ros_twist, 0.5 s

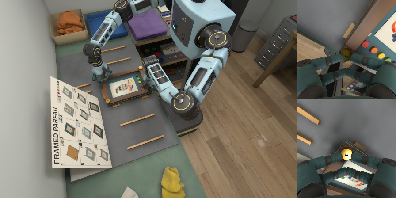R 551 -73 833, -5 7 -100, -82 -57 0, 15, tips 19 -15 107, 19 16 107, -19 5 107, -19 -5 107. L 292 83 833, -8 -5 -100, 55 -83 0, 15, tips 19 16 107, 19 -15 107, -19 -5 108, -19 5 108. Base. Camera 510 643 1636, -18 -51 -84, -94 34 -1

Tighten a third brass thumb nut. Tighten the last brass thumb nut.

right_twist: {linear: {x: 0.017, y: 0.003, z: 0.000}, angular: {x: -0.01, y: -0.01, z: -0.87}}
right_gripper: {position: 0.000}
right_thumb: {thumb_x: 0.000, thumb_y: 0.002, thumb_z: -0.004}
right_index: {index_x: 0.000, index_y: -0.002, index_z: -0.002}
right_middle: {middle_x: 0.000, middle_y: -0.002, middle_z: -0.002}
right_ring: {ring_x: 0.000, ring_y: 0.002, ring_z: -0.002}
left_twist: {linear: {x: 0.009, y: 0.041, z: 0.000}, angular: {x: 0.00, y: -0.01, z: -2.21}}
left_gripper: {position: 0.000}
left_thumb: {thumb_x: 0.000, thumb_y: -0.004, thumb_z: -0.002}
left_index: {index_x: 0.000, index_y: 0.006, index_z: -0.004}
left_middle: {middle_x: 0.000, middle_y: 0.004, middle_z: -0.004}
left_ring: {ring_x: 0.000, ring_y: -0.004, ring_z: -0.002}
cmd_vel: {linear: {x: 0.000, y: 0.000}, angular: {z: 0.000}}
